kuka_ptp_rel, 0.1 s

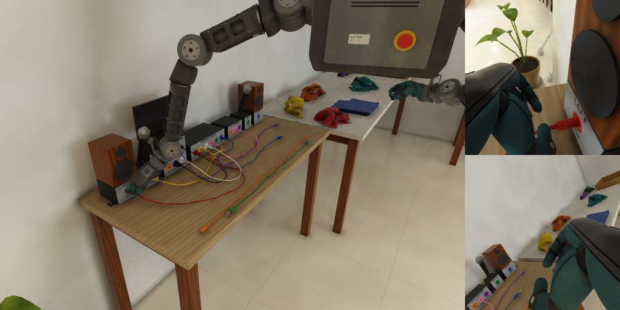R joints -33 46 -12 134 67 -15 27, 345 -98 369, 8 89 -44, 99 -2 15, 9, tips 18 30 106, 18 64 108, 7 43 75, -10 40 66. L joints -35 69 -65 61 35 -28 -132, -188 753 62, 12 47 -87, 98 -18 4, 9, tips 17 -29 107, 18 -64 107, 7 -43 74, -10 -40 66. Torso joints 611. Base. Camera -986 45 726, 83 32 -46, 36 -93 -1

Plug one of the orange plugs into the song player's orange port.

R: PTP_REL {A1 0.08, A2 -0.09, A3 -0.03, A4 -0.02, A5 -0.06, A6 -0.07, A7 0.03}
R: GRIP(9.0)
L: PTP_REL {A1 0.15, A2 1.45, A3 -0.18, A4 2.87, A5 4.78, A6 -0.46, A7 -0.43}
L: GRIP(8.6)
